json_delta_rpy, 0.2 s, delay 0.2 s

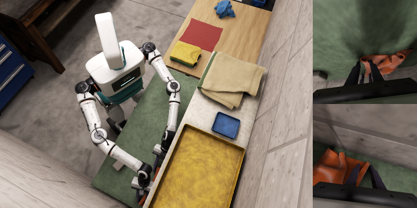R 728 -342 24, 36 -42 -84, -81 -59 -5, 38. L 654 -169 25, 32 -62 -72, 90 43 4, 35. Base. Camera 779 -263 1298, -35 27 -90, 62 78 -1

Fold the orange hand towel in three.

{"right": {"position": {"x": -2.1, "y": -2.2, "z": 0.1}, "rotation": {"roll": -0.1, "pitch": -0.1, "yaw": 0.0}, "grip": 0.18}, "left": {"position": {"x": -3.2, "y": -1.7, "z": 0.3}, "grip": 0.17}}
